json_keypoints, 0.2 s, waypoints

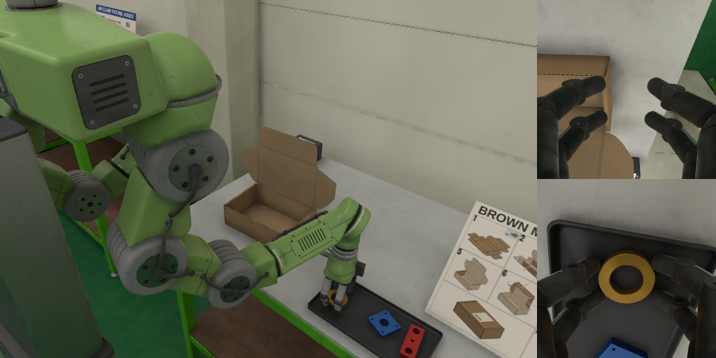R 421 -322 820, 0 0 -100, 99 12 0, 46, tips 18 -31 147, 18 31 147, -18 32 147, -18 -31 147. L 435 150 979, 25 0 -97, 0 100 0, 37, tips 18 26 147, 18 -27 147, -18 -26 147, -18 26 146. Base. Camera -230 -596 1614, 67 51 -54, 61 -79 0
{"right": {"points": [421.0, -322.2, 939.5, 388.1, -325.9, 819.5, 454.0, -317.6, 819.6], "thumb": [18.1, -31.4, 146.6], "index": [18.4, 31.0, 147.0], "middle": [-18.4, 31.9, 146.6], "ring": [-18.4, -31.2, 146.9]}, "left": {"points": [404.8, 150.1, 1095.5, 434.6, 178.4, 979.2, 434.7, 121.9, 979.2], "thumb": [17.9, 26.0, 146.6], "index": [18.4, -26.6, 146.6], "middle": [-18.4, -26.2, 146.7], "ring": [-18.4, 26.4, 146.5]}, "base": [0.0, 0.0, 0.000]}

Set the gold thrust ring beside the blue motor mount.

{"right": {"points": [421.3, -321.8, 939.3, 398.8, -324.1, 819.3, 444.0, -318.5, 819.4], "thumb": [18.1, -26.5, 146.6], "index": [18.4, 25.0, 147.0], "middle": [-18.4, 26.9, 146.6], "ring": [-18.4, -25.2, 146.9]}, "left": {"points": [405.1, 150.4, 1095.1, 434.4, 178.5, 978.8, 434.5, 122.9, 978.6], "thumb": [18.0, 25.4, 146.6], "index": [18.4, -26.9, 146.3], "middle": [-18.4, -26.1, 146.5], "ring": [-18.4, 26.9, 146.4]}, "base": [-0.7, 0.5, 0.000]}
